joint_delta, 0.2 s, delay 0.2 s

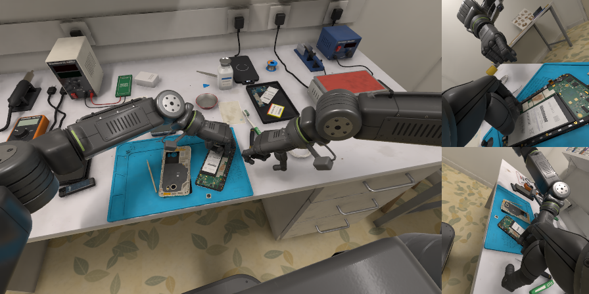R joints 111 82 -124 138 87 -42 -2, 357 -198 63, -5 4 -100, 55 84 0, 27, tips 13 12 91, 14 67 91, 6 37 62, -8 34 55, -18 33 50. L joints 75 10 -92 73 127 -53 -70, 449 -136 16, -11 -25 -96, 38 88 -28, 0, tips 17 -37 67, 15 -40 105, 5 -36 62, -8 -34 55, -18 -32 50. Torso joints 591. Base. Head -17 52. Camera 123 -23 494, 59 -18 -79, -29 -96 0

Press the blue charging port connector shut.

R501501500502498499502499t500499500i500500500m500500500r500500500l500500500 L527559470647473565581500t500500500i500501499m500500500r500500500l499500501 B500500500 E499500
